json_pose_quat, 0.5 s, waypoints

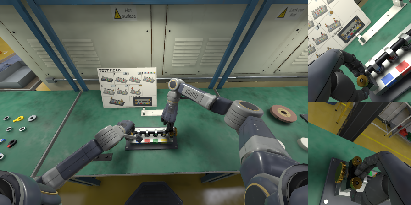R 450 -104 121, 0 0 -100, -95 32 0, 32, tips 15 23 124, 23 71 126, 7 70 125, -10 40 66, -21 39 59. L 393 125 120, 1 -1 -100, -99 15 -1, 31, tips 15 -24 124, 24 -70 125, 6 -70 125, -10 -40 66, -21 -39 59. Base. Camera 112 -1 711, 66 -1 -75, -2 -100 0
{"right": {"position": [0.450, -0.104, 0.121], "rotation": [0.002, -0.584, 0.812, 0.001], "gripper": 0.032, "thumb": [0.015, 0.023, 0.124], "index": [0.023, 0.071, 0.126], "middle": [0.007, 0.070, 0.125], "ring": [-0.010, 0.040, 0.066], "little": [-0.021, 0.039, 0.059]}, "left": {"position": [0.393, 0.125, 0.120], "rotation": [0.000, -0.651, 0.759, -0.004], "gripper": 0.031, "thumb": [0.015, -0.024, 0.124], "index": [0.024, -0.070, 0.125], "middle": [0.006, -0.070, 0.125], "ring": [-0.010, -0.040, 0.066], "little": [-0.021, -0.039, 0.059]}, "base": [0.000, 0.000, 0.000]}

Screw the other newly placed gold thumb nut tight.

{"right": {"position": [0.451, -0.104, 0.121], "rotation": [0.001, -0.697, 0.717, 0.001], "gripper": 0.007, "thumb": [0.015, 0.031, 0.124], "index": [0.023, 0.062, 0.125], "middle": [0.007, 0.063, 0.125]}, "left": {"position": [0.393, 0.125, 0.119], "rotation": [0.001, -0.758, 0.652, 0.001], "gripper": 0.022, "thumb": [0.015, -0.025, 0.124], "index": [0.024, -0.063, 0.125], "middle": [0.006, -0.062, 0.125], "ring": [-0.010, -0.041, 0.066]}}
